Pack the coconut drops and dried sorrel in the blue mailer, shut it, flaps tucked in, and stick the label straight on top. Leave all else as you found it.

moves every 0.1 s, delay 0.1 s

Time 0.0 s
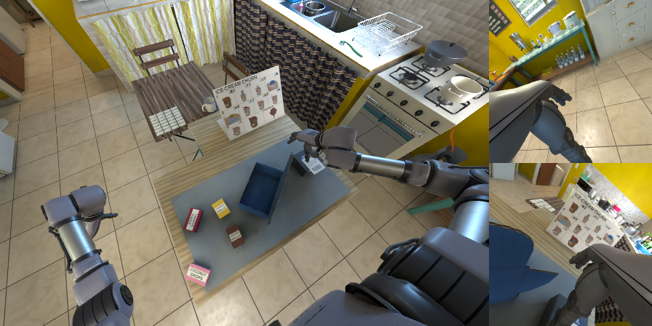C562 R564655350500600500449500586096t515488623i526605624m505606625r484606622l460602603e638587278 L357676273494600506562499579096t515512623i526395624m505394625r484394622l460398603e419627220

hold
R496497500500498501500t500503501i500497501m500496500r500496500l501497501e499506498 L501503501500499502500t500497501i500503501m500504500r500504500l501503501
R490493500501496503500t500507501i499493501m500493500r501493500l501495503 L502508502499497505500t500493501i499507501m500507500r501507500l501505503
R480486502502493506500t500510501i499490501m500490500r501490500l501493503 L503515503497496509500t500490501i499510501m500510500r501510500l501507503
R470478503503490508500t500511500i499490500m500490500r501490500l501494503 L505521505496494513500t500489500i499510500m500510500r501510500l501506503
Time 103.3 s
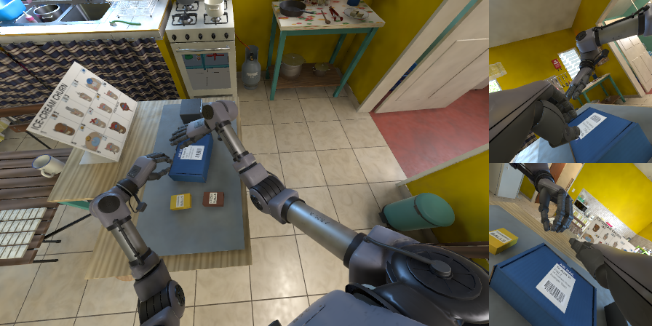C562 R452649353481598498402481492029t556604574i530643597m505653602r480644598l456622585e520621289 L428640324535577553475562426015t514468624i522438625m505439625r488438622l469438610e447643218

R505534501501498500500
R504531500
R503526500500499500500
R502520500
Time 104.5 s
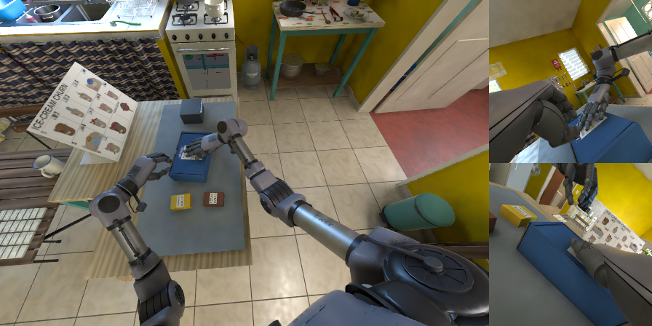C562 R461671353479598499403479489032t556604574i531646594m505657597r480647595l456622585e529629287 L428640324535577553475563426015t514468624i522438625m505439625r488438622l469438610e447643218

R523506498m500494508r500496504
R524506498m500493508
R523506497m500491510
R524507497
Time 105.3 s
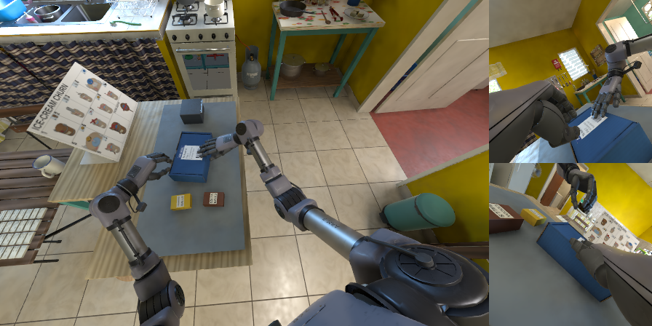C562 R477671352478597499403478489032t556604574i531645594m505656598r480646595l456622585e542636284 L428640324535577553475563426015t514468624i522438625m505439625r488438622l469438610e447643218

Ri499496506
Ri499495506m500490511r501495506
Ri499494507m500489512r501494507
R505503498i499496505m500489512 L501498499t501504500i500496500m500495500r500496500l499495500
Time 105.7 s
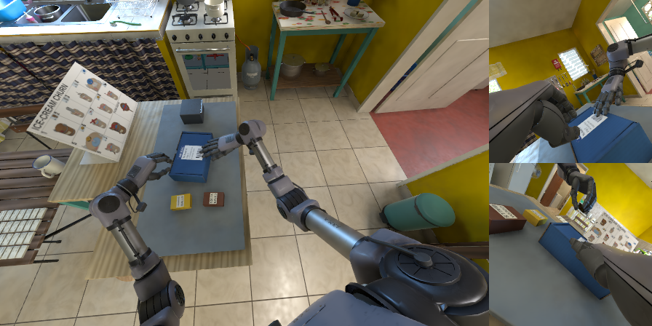C562 R478670352477597499403477489031t556604574i530645595m505656599r480646596l456622585e543637284 L428640324535577553475563426015t514468624i522438625m505439625r488438622l469438610e447643218

R506495498i499495506m500488513 L501494499t501508500i501492500m500492500r499492500l499493500
R505485498i500496504m500488512 L501491499t500510500i501489500m500489500r499491500l498490500
R503475500r500496504 L501490499t500511500i501489500m500489500r499491500l498491500
R501467507i500502497m500493506r500502497 L500489500t500510500i501490500m500490500r499490500l498490500
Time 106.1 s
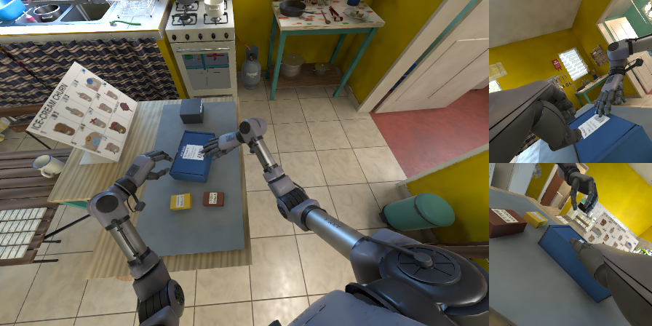C562 R480667351479598498403479489025t556604574i530640601m505648607r480641602l456622585e543637285 L428638324535577553475563426029t515475624i522431625m505431625r487431622l467431610e446642219

R501462518i500503496m500506494r500504495 L500489501t500507500
R502463526i500503497m500509491r499505495 L500490501t500504500
R502464529m500509491 L500490500
R502470525 L500492500
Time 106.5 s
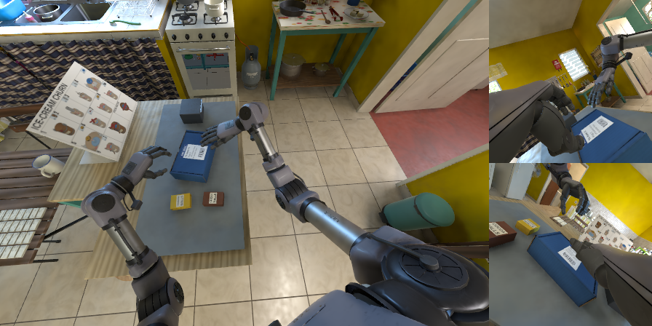C562 R480652358481598498403481489026t556604574i530642597m505649607r480644598l456622585e541630292 L428634324535577553475562426049t515485624i523421625m505421625r486421622l465421610e446641220

R501479518m500502498
R501487511
hold
hold
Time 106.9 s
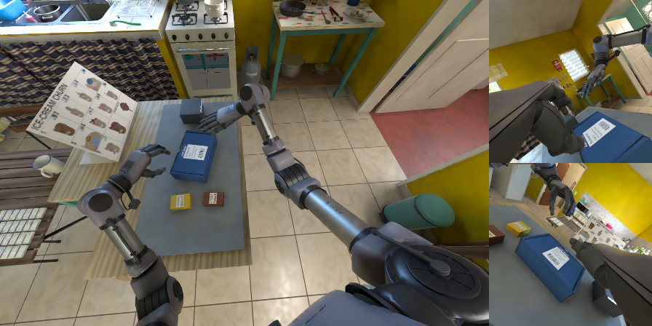C562 R481642366481598498402481489029t556604574i530643597m505653602r480645598l456622585e540621300 L428631324535577553475563426049t515485624i523421625m505421625r486421622l465421610e446641221

hold
hold
hold
hold
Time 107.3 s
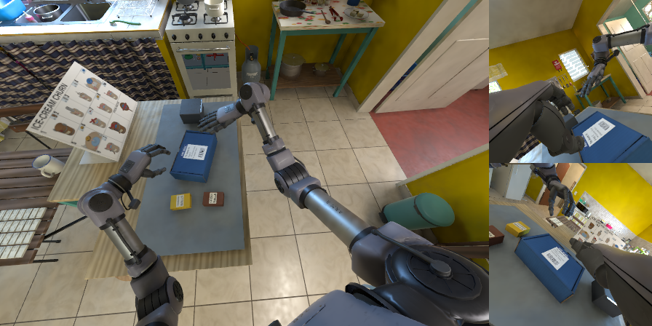C562 R481642366481598498402481489029t556604574i530643597m505653602r480645598l456622585e540621301 L428632324535577553475563426049t515485624i523421625m505421625r486421622l465421610e446641221

hold
hold
hold
hold
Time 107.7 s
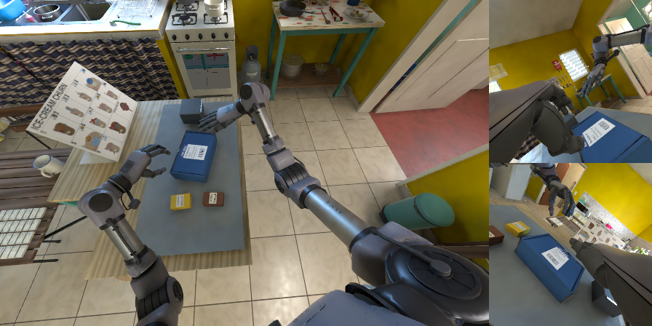C562 R481642366481598498402481489029t556604574i530643597m505653602r480645598l456622585e540621300 L428632324535577553475562426049t515485624i523421625m505421625r486421622l465421610e446641221

done
